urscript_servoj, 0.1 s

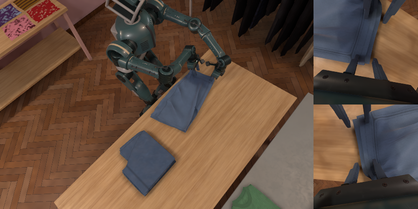R joints 86 1 -105 90 -111 75 -87, 435 72 830, 27 0 -96, 2 -100 1, 40. L joints 87 -2 -121 32 -56 86 29, 557 69 830, -28 -1 -96, 0 100 -1, 40. Torso joints 364. Base. Camera 790 -848 2135, -33 37 -87, 87 47 -12
servoj([1.4968, 0.0238, -1.8359, 1.5732, -1.9298, 1.3165, -1.5201]) # right
rq_move(162) # right
servoj([1.5269, -0.0315, -2.1140, 0.5652, -0.9727, 1.4968, 0.5033]) # left
rq_move(162) # left
set_torso([0.364])
set_base([0.000, 0.000, 0.0000])

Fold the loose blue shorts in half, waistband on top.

servoj([1.4941, 0.0231, -1.8379, 1.5710, -1.9321, 1.3143, -1.5199]) # right
servoj([1.5233, -0.0331, -2.1145, 0.5611, -0.9736, 1.4954, 0.5016]) # left
